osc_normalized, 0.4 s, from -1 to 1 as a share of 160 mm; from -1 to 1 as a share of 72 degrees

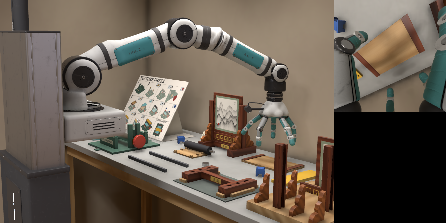R 754 -165 95, -1 1 -100, 99 11 -1, 140, tips 0 -78 147, 111 -36 130, 46 63 146, -46 63 147, -111 -37 129. Base. Camera -514 -1349 494, 55 82 -17, 83 -56 0

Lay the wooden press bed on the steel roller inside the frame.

[0.033, -0.026, -0.009, -0.002, 0.001, -0.012, -0.77, 0.000, 0.000, 0.000, 0.000, 0.000, 0.000, 0.000, 0.000, 0.000, 0.000, 0.000, 0.000, 0.000, 0.000, 0.000, 0.000, 0.000, 0.000]
